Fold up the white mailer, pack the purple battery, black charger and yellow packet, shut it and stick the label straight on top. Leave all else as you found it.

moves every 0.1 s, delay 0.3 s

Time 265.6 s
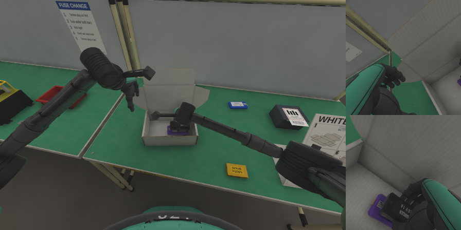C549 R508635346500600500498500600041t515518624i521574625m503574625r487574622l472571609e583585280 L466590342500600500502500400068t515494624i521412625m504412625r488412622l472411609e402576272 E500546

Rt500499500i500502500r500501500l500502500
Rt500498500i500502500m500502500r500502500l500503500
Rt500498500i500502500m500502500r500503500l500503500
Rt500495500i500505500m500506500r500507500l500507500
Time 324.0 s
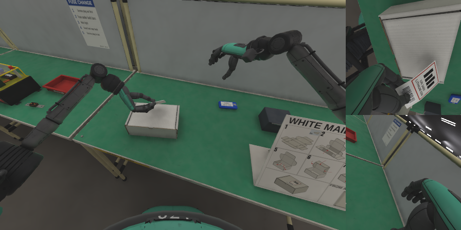C549 R547574373480594528445466576068t515505624i521588625m504589625r488589622l472591609e609566273 L481601352594522525505415553000t516457624i522444626m504448624r488453622l472451609e407579275 E500546

hold
hold
hold
R488510497497497499500t500502500i500498500m500498500r500498500l500498501 L499501501500502502500
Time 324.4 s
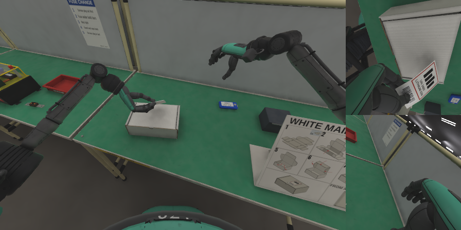C549 R547574373481594528445466576068t515505624i521588625m504589625r488589622l472591609e610567273 L481601352594521525505415553000t516457624i522444626m504448624r488453622l472451609e409579275 E500546

R477520495494493498500t500505500m500499500r500494500l500494500 L500502501500505504500
R473525494493492497500t501519499i500491500m500495500 L500502502500506505500
R474525494494492497500t500504500i500496500l500497500 L500502503501505505500
R474525494494492497500t500504500i500495500m500495500r500496500l500497500 L501502502501505504500
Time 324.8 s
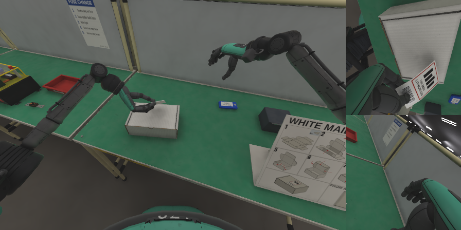C549 R546575373480594527444467576068t515505624i521588625m504588625r488588622l472591609e609567274 L481602353594523524507415553000t516457624i522444626m504448624r488453622l472451609e408579275 E500546

R474525494493492497500t499500500i500495500m500495500r500495500l500494500 L501502501500505504500
R473525493493492496500t500503500m500495500r500495500l500495500 L501502502500505505500
R473524493494492496500t500504500i500495500m500495500r500495500l500496500 L501503502500506505500t499492496i499506498m501506497
R473524494494492496500t500504500i500496500m500495500r500495500l500497500 L501503502500506505500
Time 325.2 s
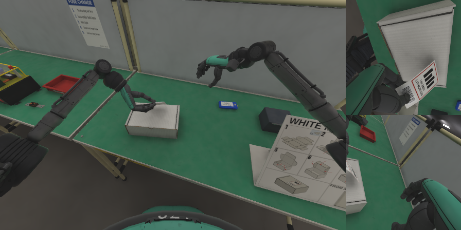C549 R534586369482597515434477571053t515514624i521582625m504584625r488582622l472585609e603570278 L481603353594529517517416551000t516457624i522444626m504448624r488453622l472451609e411577279 E500546

R474525494494493496500i500495500m500495500r500495500l500495500 L500502502501505505500
R473525493494493496500t500503500i500495500m500496500r500495500l500495500
R475523494494493496500t500503500m500496500
R484514496t501506499i500497499m500499500
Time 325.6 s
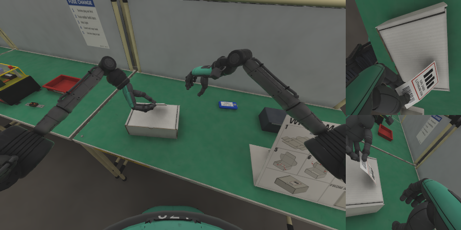C549 R523597366487599503425488564043t515518624i521575625m504577625r488576622l472578609e595572283 L482605354593535509527417549000t516457623i522445626m505448624r488453622l472451609e414574283 E500546

R494504498499498499500t502519496i500490498m500495499 L500500500
Rt500501500i500499500m500500501
Rt500510498i500495499m500496499
R501500500t499491502i500506501m500500501
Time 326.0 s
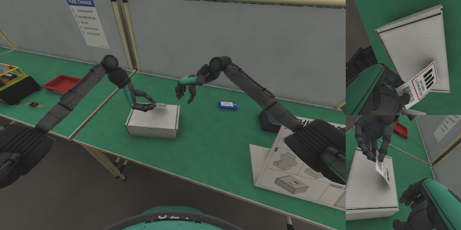C549 R514606364492600495419497558035t515522624i521570625m504573625r488571622l472573609e587573287 L482605354592538507530417548000t516457623i521445626m505449624r488453622l472451609e415574284 E500546

hold
R497500500 L500501500
R492501501 L500504501500500502500
R489502501 L499507501
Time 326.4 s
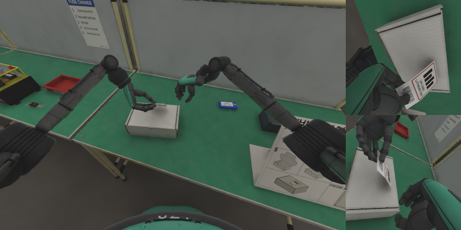C549 R514606363492600495418497557022t516531623i521566624m504570625r488571622l472573609e586573287 L482605354592538507530417548000t516457623i521445626m505449624r488453622l472451609e414574284 E500546

R488502502 L499508501
R487502502 L499508497
R487502501 L500509493499500500500
R487503501 L499510491
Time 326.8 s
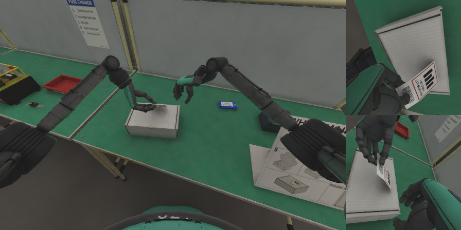C549 R511607364492600495418497557032t515524624i521571625m504571626r488571622l472573609e585573288 L482607354592539507531418548000t516457623i521445626m505449624r488453622l472451609e415574284 E500546

R488503501 L499511491498500501500
R488502501 L499512491497500501500
R488502502 L500512493497500500500
R488503502 L500513494497500500500
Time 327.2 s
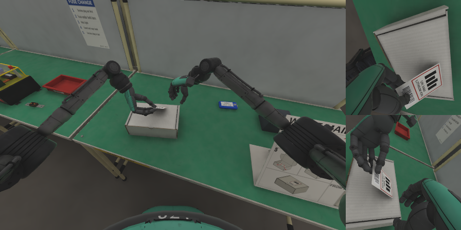C549 R506608365492600495418497557032t515523624i521571625m504571626r488571622l472573609e581574289 L482611352592539507531418548000t516457623i521445626m505449624r488453622l472451609e414576282 E500546

R488503501 L500513495497500500500
R490502501 L499510496
hold
hold
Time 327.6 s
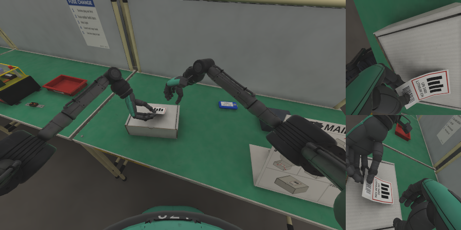C549 R501609365492600494418497557032t515523624i521571625m504571626r488571622l472573609e577574291 L481616349591540505532421552000t516457623i521445626m505449624r488453622l472451609e414578281 E500546

hold
L501500500
R497500500
R482504501 Lt500491497m500504498
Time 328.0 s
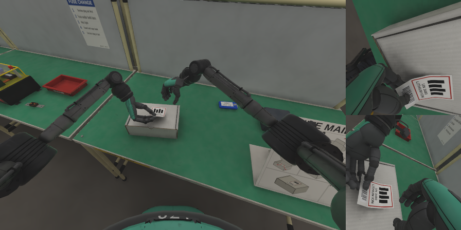C549 R498610366492600495418497557032t515523624i521571625m504571626r488571622l472573609e575574291 L481619348591540505532421553000t516457623i521445626m505449624r488453622l472451609e414578280 E500546

R467510502
R464516503
R470520502
R482523501
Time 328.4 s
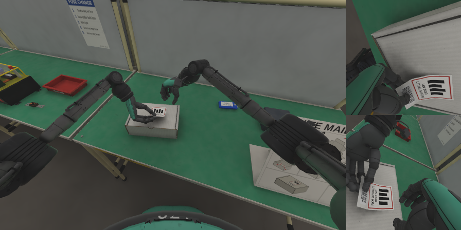C549 R495611366492600495418497557032t515523624i521571625m504571626r488571622l472573609e572574292 L481619348591540505532422553000t516457623i521445626m505449624r488453622l472451609e414578280 E500546

R493522500
R499518499
R500514499
R500508500
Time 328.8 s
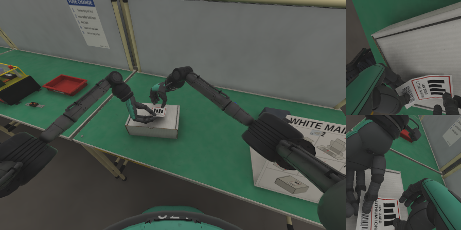C549 R483619367493600494418497557032t515523624i521571625m504571626r488571622l472573609e562574293 L481619348591540505532421553000t516457623i521445626m505448624r488453622l472451609e415578280 E500546

R500506500m500501500 Lt500494498i500504499m500504498
Lt500498499i500501499m500501499
Lt500501500i500499500m500499500r500499500
Lt500501500i500499500r500498500l500498500
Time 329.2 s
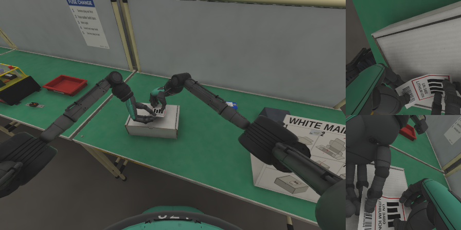C549 R482624367492600495418496558033t515523624i521571625m504570625r488571622l472573609e560576293 L481619348591540505532421553000t516457623i521445626m505448625r488453622l472451609e414578280 E500546

Lt500502500i500498500m500498500r500497500l500497500
Rm500502501 Lt500503500i500498500m500498500r500497500l500496500
Rm500503501 Lt500507501i500493500m500493500r500493500l500494500
L499500501t499508501i499494499m500490500r500487500l500488500
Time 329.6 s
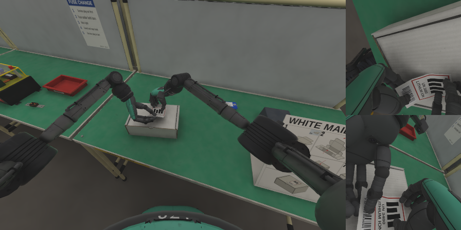C549 R482624367492600495418497558033t515523624i521571625m504570625r488571622l472573609e560576293 L481619348591540505532421553000t516458623i522443626m504447625r488452622l473451609e414579280 E500546

Lt499507501m500490500r500488500l500491500
Lm500493499l500493500
Rm500503501 Lt499503500m499496500l500495500
Rt500501501m500504501 Li500501500
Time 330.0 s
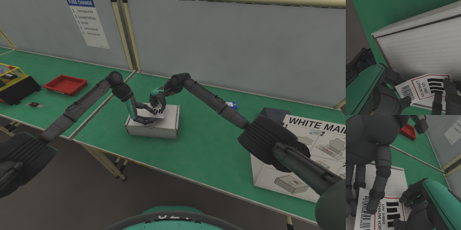C549 R482624367492600495418497558033t515523624i521571625m504570625r488571622l472573609e559576293 L481619348591540505532421553010t516464624i521438626m504440625r488445622l473444609e414579280 E500546

Lt500501500m499500500l500498500
Lm500502500
R501506499t499500500m500502501 Lm500503500
Lm500503500
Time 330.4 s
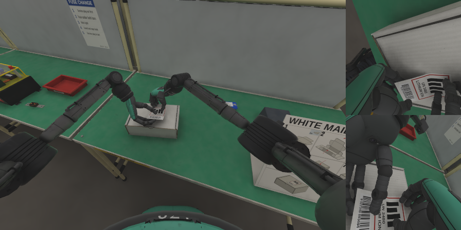C549 R482624367492600495418497558033t515523624i521571625m504570625r488571622l472573609e560576293 L481619348591540505532421553019t515469624i521436625m504433625r488437622l472435609e414578280 E500546

hold
Rm500500501 L500500500
L499500495
L499500489
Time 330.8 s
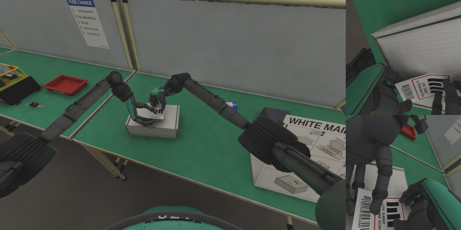C549 R482624367492600495418497558034t515523625i521571625m504572625r488571622l472573609e560576293 L481619348591540505532421553018t515469624i521437625m504436625r488437622l472435609e414578280 E500546

L498500484
Rt500501500 L497499483
R501505499m501500501 L495497481
R502503498e504499500 L491493481t500503500i500497500m500497500r500497500l500497500
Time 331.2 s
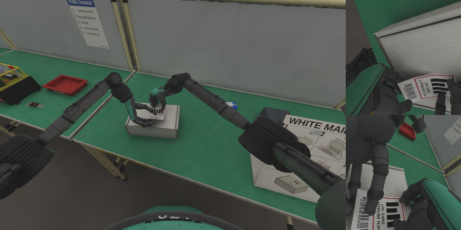C549 R482624367492600495418496558034t515522625i521571625m504572626r488571622l472573609e560576293 L481619346591540505532421553017t515469624i521437625m504437625r488437622l472435609e412579279 E500546

R503503493m501499500e509502498 L477485481t500509500i500491500m500492500r500491500l500491500
R503504486e513506495 L463478482499499499500t500511500i500489500m500489500r500489500l500489500
R502504482m500498500 L454477485498496495500t500509500
R500504482t500499500 L451477490498493491500
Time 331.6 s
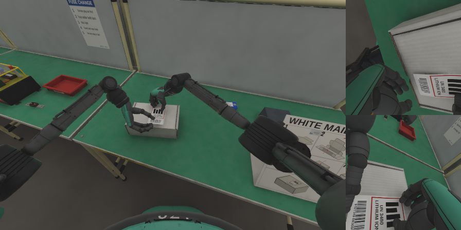C549 R482624367492600496418496558034t515523625i521571625m504572626r488571622l472573609e561576293 L479617338591540505532421553018t515469624i521437625m504436625r488436622l472434609e406580272 E500546

R499504483 L450479495498491489500
R499504483 L450480499498490488500
R500504483m499500500 L449482502498491488500
R500504482t501498499 L449483505498493491500
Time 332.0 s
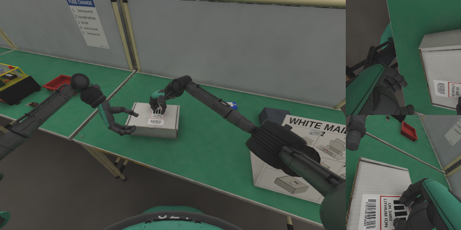C549 R483624361492600496418496558032t514524625i521571625m504571625r488571622l472573609e566578291 L461608332593535510523421556039t515480624i521426625m504426625r488426622l472424609e393575261 E500546

R500504482 L449484508499496495500
R499503483t501498500m500500501 L453486510
R499503483 L471492507
R499503483t500501500m501501501 L490498503
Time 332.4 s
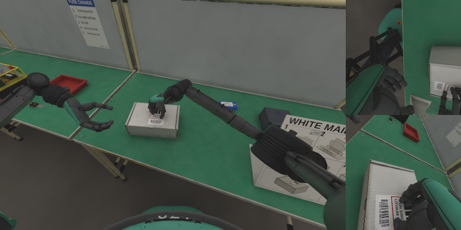C549 R482624354492600496418496558032t514524624i521571625m504570625r488571622l472573609e569581288 L439600333595520522503420560040t515481624i521426625m504425625r488425622l472423609e386570253 E500546

R499503482t500501500
R500503483 L501500500500500500500
R500503489m500501501 L501500500
R500502496m500501501
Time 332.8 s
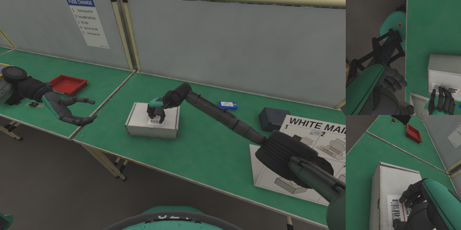C549 R481624347492600496418496558034t515522624i521571625m504570625r488571622l472573609e572583285 L426596335596519523501420561040t515481624i521426625m504425625r488425622l472423609e386567255 E500546

R501495499
R504486500
R510473500
R517467499t500497500i500503500m500503499r500504500l500504500
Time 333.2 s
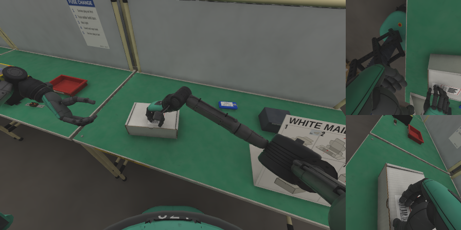C549 R481624343492600496418496558033t515523624i521571625m504571625r488571622l472573609e574584284 L426596335596519523501420561040t515481624i521426625m504425625r488425622l472423609e385567255 E500546

R524474498t500496500i500504500m500504499r500505500
R529486498t500497500i500503500m500503499r500503500l500503500
R531493498t500495500i500505500m500504500r500505500l500505500
R531494498t500497500i500503500r500502500l500503500
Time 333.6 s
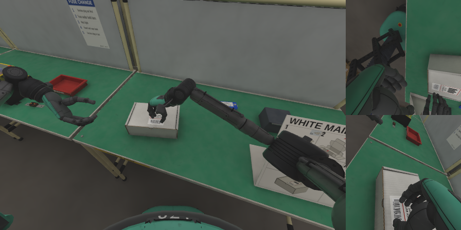C549 R485615343492600495418497558034t515522624i521571625m504572626r488572622l472574609e578581285 L426596335596519523501420561040t515481624i521426625m504425625r488425622l472423609e386567255 E500546

R531494497t500494500i500506500m500506500r500506500l500506500
R531493497500500500500t500497500i500502500m500502500r500502500l500502500e525492490
R531494497t500494500i500506500m500506500r500506500l500506500
R531494498t500498500i500502500m500502500r500502500l500502500
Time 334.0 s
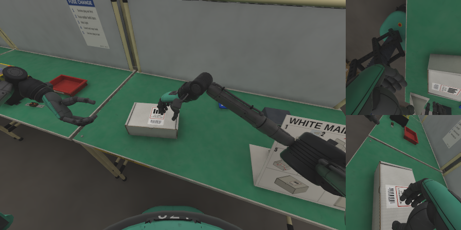C549 R498611342492600495418496557045t515517624i521577625m504577625r488577622l472580609e587580282 L426596335596519523501420561040t515481624i521426625m504425625r488425622l472423609e386567255 E500546

R531494498t500493500i500507500m500506500r500507500l501504500
R531493498t500498500i500502500m500501500r500502500l500501500
R531494497t500493500i500507500m500507500r500507500l500505499
R529494497l500504499
